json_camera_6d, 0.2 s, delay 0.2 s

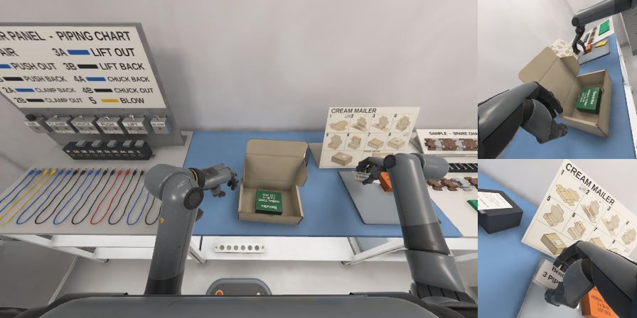R 531 72 681, -7 66 75, 18 -73 66, 43, tips 17 16 124, 26 75 124, 6 76 124, -15 76 121. L -40 101 528, 16 54 82, -74 62 -27, 21, tips 17 -28 124, 25 -65 125, 6 -66 125, -14 -66 121. Base. Head 0 49. Camera 1516, 0 -66 -75
{"right": {"position": [0.531, 0.072, 0.681], "rotation": [-0.982, -0.177, 0.069, 0.178, -0.727, 0.663], "gripper": 0.043, "thumb": [0.017, 0.016, 0.124], "index": [0.026, 0.075, 0.124], "middle": [0.006, 0.076, 0.124], "ring": [-0.015, 0.076, 0.121]}, "left": {"position": [-0.040, 0.101, 0.528], "rotation": [0.657, 0.566, -0.498, -0.737, 0.620, -0.268], "gripper": 0.021, "thumb": [0.017, -0.028, 0.124], "index": [0.025, -0.065, 0.125], "middle": [0.006, -0.066, 0.125], "ring": [-0.014, -0.066, 0.121]}, "base": [0.000, 0.000, 0.000], "head": [-0.001, 0.849]}

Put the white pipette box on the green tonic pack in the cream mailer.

{"right": {"position": [0.444, 0.083, 0.639], "rotation": [-0.900, -0.339, 0.274, 0.431, -0.592, 0.681], "gripper": 0.028, "thumb": [0.017, 0.028, 0.122], "index": [0.025, 0.069, 0.123], "middle": [0.006, 0.073, 0.124], "ring": [-0.015, 0.073, 0.121]}, "left": {"position": [-0.040, 0.100, 0.528], "rotation": [0.657, 0.566, -0.498, -0.737, 0.621, -0.267], "gripper": 0.021, "thumb": [0.017, -0.028, 0.124], "index": [0.025, -0.066, 0.125], "middle": [0.006, -0.066, 0.125], "ring": [-0.014, -0.066, 0.121]}, "base": [0.000, 0.000, 0.000], "head": [-0.003, 0.849]}
